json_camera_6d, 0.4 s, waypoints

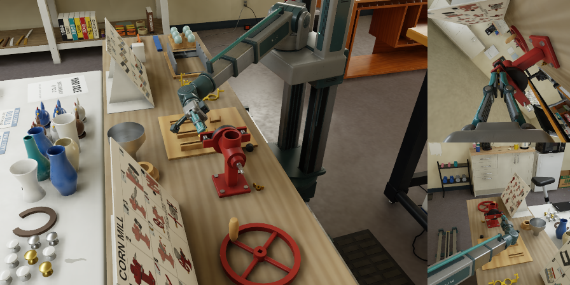R -35 -36 1172, 24 56 -79, 57 58 58, 3. Base. Camera 771, -1 -82 -58
{"arm": {"position": [-0.035, -0.036, 1.172], "rotation": [-0.788, 0.590, 0.175, 0.566, 0.584, 0.581], "gripper": 0.003}, "base": [0.000, 0.000, 0.000]}

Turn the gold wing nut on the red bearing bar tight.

{"arm": {"position": [-0.035, -0.036, 1.172], "rotation": [-0.539, 0.760, 0.364, 0.808, 0.343, 0.479], "gripper": 0.000}, "base": [0.000, 0.000, 0.000]}
